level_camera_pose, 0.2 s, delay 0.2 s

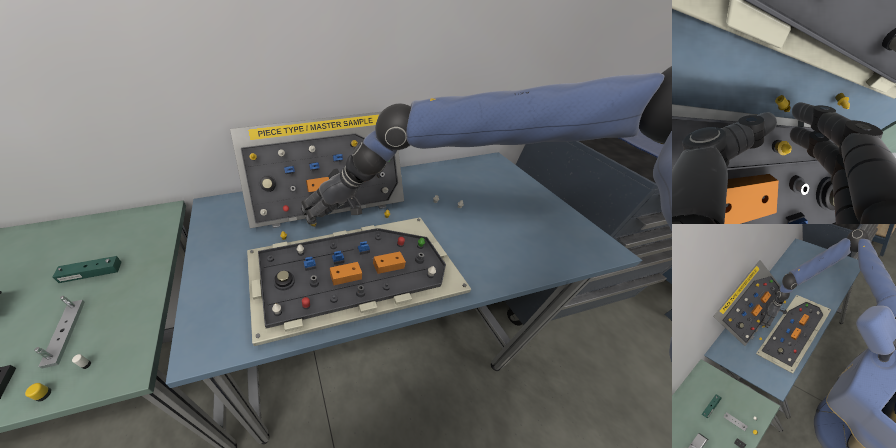R -57 560 641, -50 83 23, -74 -28 -62, 16, tips 0 -20 177, 15 18 178, -15 18 178. Head -2 43. Camera 595, 0 68 73, 100 0 0
R486640410450583523426472438016t500500500i500500500m500500500 E500500

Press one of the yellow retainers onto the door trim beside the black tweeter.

R484645411449583523427472438016
